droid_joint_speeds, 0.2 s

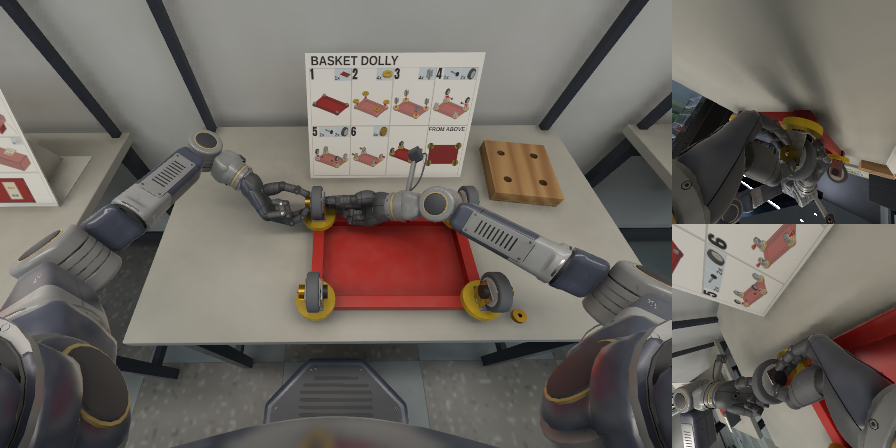R joints 52 57 -101 92 97 -30 93, 492 10 86, -1 100 0, 54 0 -84, 18, tips 15 29 125, 23 62 125, 7 62 125, -10 43 56, -22 42 51. L joints 39 61 -81 57 123 -93 126, 492 72 86, 1 -100 -1, 65 0 76, 21, tips 15 -28 124, 23 -65 125, 6 -64 125, -10 -41 64, -22 -39 58. Torso joints 551. Base. Head 0 57. Camera 105 -1 598, 54 0 -84, 0 -100 0

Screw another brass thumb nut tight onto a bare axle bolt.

[-0.39, 0.37, 0.23, -0.36, 0.74, -0.90, 0.83, 0.97, -0.009, 0.003, -0.002, 0.000, 0.000, 0.000, 0.000, 0.000, 0.000, 0.000, 0.000, 0.000, 0.000, 0.000, 0.000, 0.56, -0.19, -0.05, 0.91, -0.66, 0.80, -0.68, 0.95, 0.001, -0.023, -0.010, -0.001, 0.017, -0.005, 0.000, 0.006, -0.006, 0.000, -0.002, -0.006, 0.003, -0.003, -0.005, 0.001, 0.000, 0.000, 0.00, 0.00, 0.00]
